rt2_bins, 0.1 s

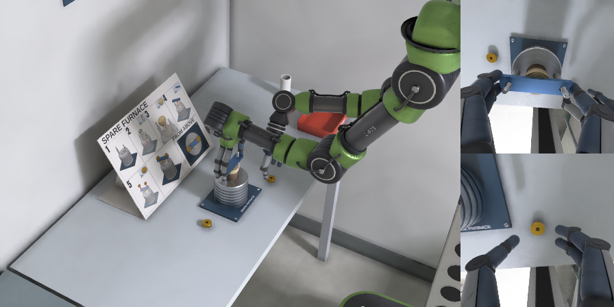R 527 -34 58, 0 0 -100, -5 -100 0, 57, tips 0 -38 145, 12 36 147, -12 36 147. L 609 100 153, 0 0 -100, -5 -100 0, 105, tips 0 59 146, 12 -63 147, -12 -63 147. Base. Camera -64 1462 1484, 34 -68 -65, -89 -45 1

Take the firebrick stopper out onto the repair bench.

0 128 128 128 128 128 128 141 128 128 128 128 128 128 128 128 128 128 128 136 128 128 128 72 128 130 129 128 126 128 128 126 128 128 128 128
